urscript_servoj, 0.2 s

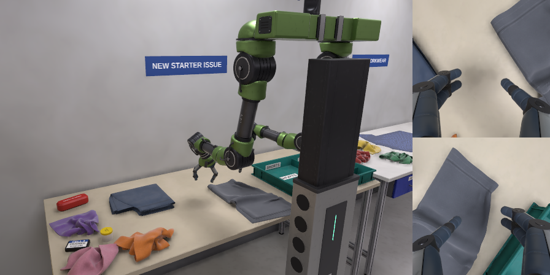R joints -12 7 90 32 -101 63, 512 -76 156, 26 0 -97, 62 -76 17, 70, tips 0 -44 145, 12 42 146, -12 43 146. L joints 2 5 88 30 -105 49, 512 184 136, 26 0 -97, -62 -77 -17, 70, tips 0 44 145, 12 -43 147, -12 -43 147. Torso joints 831. Base. Camera -804 957 815, 82 -49 -28, -51 -86 0
servoj([-0.2152, 0.1175, 1.5628, 0.5600, -1.7547, 1.0976]) # right
rq_move(114) # right
set_thumb([0.000, -0.044, 0.145]) # right
set_index([0.012, 0.042, 0.146]) # right
set_middle([-0.012, 0.043, 0.146]) # right
servoj([0.0417, 0.0909, 1.5369, 0.5262, -1.8387, 0.8479]) # left
rq_move(114) # left
set_thumb([0.000, 0.044, 0.145]) # left
set_index([0.012, -0.043, 0.147]) # left
set_middle([-0.012, -0.043, 0.147]) # left
set_torso([0.831])
set_base([0.000, 0.000, 0.0000])

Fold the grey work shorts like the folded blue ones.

servoj([-0.2145, 0.1166, 1.5491, 0.5588, -1.7432, 1.0895]) # right
rq_move(113) # right
set_index([0.012, 0.043, 0.146]) # right
servoj([0.0429, 0.0921, 1.5208, 0.5239, -1.8263, 0.8391]) # left
rq_move(113) # left
set_thumb([0.000, 0.045, 0.145]) # left
set_index([0.012, -0.043, 0.146]) # left
set_torso([0.806])
set_base([0.000, 0.000, 0.0003])
